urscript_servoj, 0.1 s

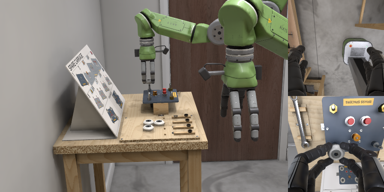R joints 18 25 32 48 131 134 24, 593 -361 930, 0 0 -100, 2 100 0, 14, tips 19 -15 145, 18 16 145, -18 14 145, -18 -14 145. L joints 29 -38 94 61 71 -161 132, 386 363 1009, 0 0 -100, 0 -100 0, 126, tips 18 74 147, 18 -74 147, -18 -74 147, -18 74 147. Torso joints 763. Base. Camera 584 1164 1336, 2 -95 -30, -100 -1 -5
servoj([0.3105, 0.4422, 0.5568, 0.8425, 2.2825, 2.3333, 0.4135]) # right
rq_move(226) # right
set_thumb([0.019, -0.015, 0.145]) # right
set_index([0.018, 0.016, 0.145]) # right
set_middle([-0.018, 0.014, 0.145]) # right
set_ring([-0.018, -0.014, 0.145]) # right
servoj([0.5009, -0.6558, 1.6436, 1.0592, 1.2417, -2.8029, 2.3107]) # left
rq_move(0) # left
set_thumb([0.018, 0.074, 0.147]) # left
set_index([0.018, -0.074, 0.147]) # left
set_middle([-0.018, -0.074, 0.147]) # left
set_ring([-0.018, 0.074, 0.147]) # left
set_torso([0.763])
set_base([0.000, 0.000, 0.0000])

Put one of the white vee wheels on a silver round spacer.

servoj([0.3149, 0.4458, 0.5513, 0.8417, 2.2835, 2.3240, 0.4140]) # right
rq_move(254) # right
set_thumb([0.018, -0.009, 0.143]) # right
set_index([0.018, 0.007, 0.143]) # right
set_middle([-0.018, 0.007, 0.142]) # right
set_ring([-0.018, -0.006, 0.142]) # right
set_base([0.000, 0.000, 0.0001])
